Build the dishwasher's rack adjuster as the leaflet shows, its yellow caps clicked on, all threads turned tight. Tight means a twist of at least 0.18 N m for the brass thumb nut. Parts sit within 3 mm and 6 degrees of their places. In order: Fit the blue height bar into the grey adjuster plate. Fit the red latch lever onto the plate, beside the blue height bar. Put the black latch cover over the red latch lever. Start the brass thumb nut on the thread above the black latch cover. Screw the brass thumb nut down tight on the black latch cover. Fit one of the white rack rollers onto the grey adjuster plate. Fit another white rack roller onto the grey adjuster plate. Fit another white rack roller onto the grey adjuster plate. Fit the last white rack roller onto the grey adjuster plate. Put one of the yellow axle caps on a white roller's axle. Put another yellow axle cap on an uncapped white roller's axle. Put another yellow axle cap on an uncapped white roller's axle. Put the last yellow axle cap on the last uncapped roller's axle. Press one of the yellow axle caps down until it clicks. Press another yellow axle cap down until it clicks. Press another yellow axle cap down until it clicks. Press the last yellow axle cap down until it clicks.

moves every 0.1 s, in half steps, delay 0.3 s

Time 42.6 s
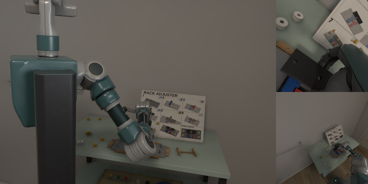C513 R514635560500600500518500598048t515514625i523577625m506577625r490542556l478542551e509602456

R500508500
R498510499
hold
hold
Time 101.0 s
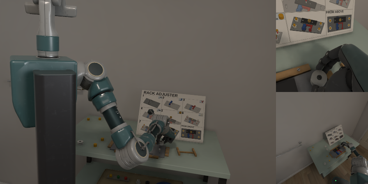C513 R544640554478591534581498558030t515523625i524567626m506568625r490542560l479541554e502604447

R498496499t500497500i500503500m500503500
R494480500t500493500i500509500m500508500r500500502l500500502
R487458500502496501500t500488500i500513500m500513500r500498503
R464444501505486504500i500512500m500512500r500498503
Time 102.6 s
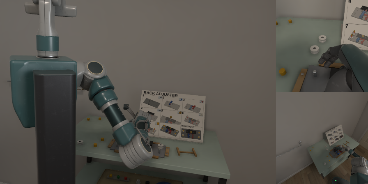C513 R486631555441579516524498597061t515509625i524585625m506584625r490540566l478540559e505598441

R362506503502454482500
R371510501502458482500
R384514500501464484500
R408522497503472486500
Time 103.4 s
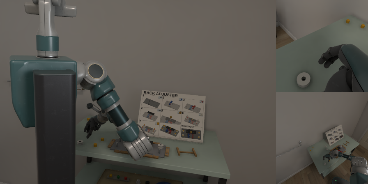C513 R437636556458590486468500595060t515509625i524585625m506584625r490540566l479539560e507607469

hold
hold
R492514497t500503500i500495501m500495500
R487528494
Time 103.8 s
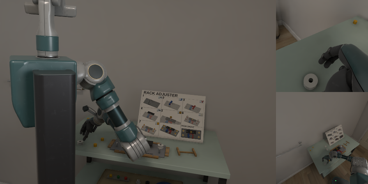C513 R434639555459590485466500594060t515509625i524585625m506584625r490540566l479539560e505609471

R482536490t500503500i500495500m500495500
R482534492t500504500i500495500m500495500
R485528493i500494500m500495500
R491516497t500504500i500494500m500495500
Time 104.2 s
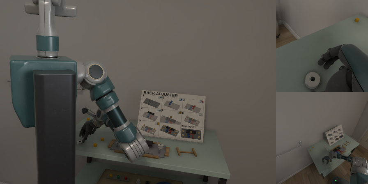C513 R432644554459590485466500594053t515512625i524580626m506580626r490540566l479539560e503610469

R495508496t500504500i500494500m500495500
Rt500505500i500493500m500495500
Rt500505499i500494499m500495500
Rt500506499i500493499m500495500
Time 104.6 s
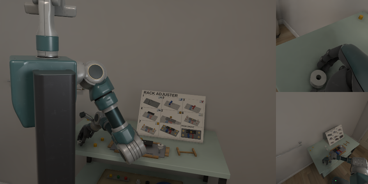C513 R430647554458590486466499594044t515516625i524574626m506574625r490540566l479539560e501611469

Rt500505500i500494500m500495500
Rt500501500i500499500m499495500
Rt500499500i500502500m499495500
Rm499495500
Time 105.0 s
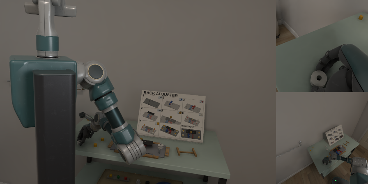C513 R430647554458590486466499594032t515521624i524566625m507570625r490540566l479539560e501611468

hold
Rm500495500
Rm500495500
Rm500495500
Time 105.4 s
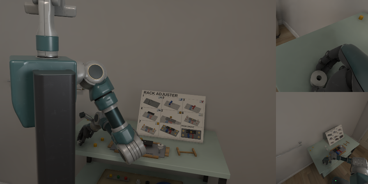C513 R430647554458590486466499594032t515520624i524568625m507565625r490540566l479539560e501611468

Rt501506499i499498499m500499499l500500499
Rt501508499i499497499m499499499r500500498l500500497
Rr500500497
Ri500498500m499498500r500500497
R501504498r500500497l501500498
Ri500497500r500500497l501501498
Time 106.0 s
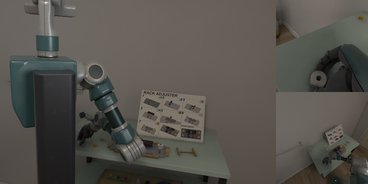C513 R430647554458590486466499594029t515522624i523567625m507565625r490540565l479539559e501611468

R501502498t499505500l500501498
R503482499
R507454498500502500500t500505499r500501499l500501499
R535434495500514500500t500504499i500499499m500497499e511488478
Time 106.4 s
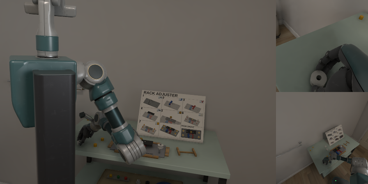C513 R430647554458590486466499594029t515522624i524566625m506565625r490540561l479540555e501611468

R575430489500530500500r499502499
R608446485500544500500r499501500
R624468482500550500500i500498500
R630486482498552499500t501505499i499497500m500496499
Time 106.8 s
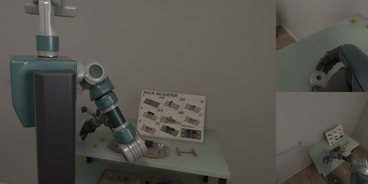C513 R435638553458590488472499596029t514522624i524566625m506565625r491541560l479541554e503610467

R632494485500552500500t501506499
R627502485500552500500r500501499e495464425
R619506485500550500500e495466437
R594512489500540500500
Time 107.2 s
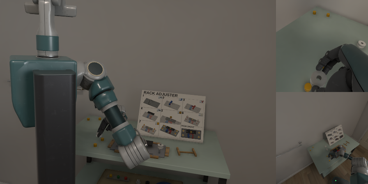C513 R460631550456590503507500600029t515522624i524566625m506565625r490541560l479541554e504603449

R565518494500530500500
R532516500498518499500t500505499m500497499
hold
R499502502r500500501
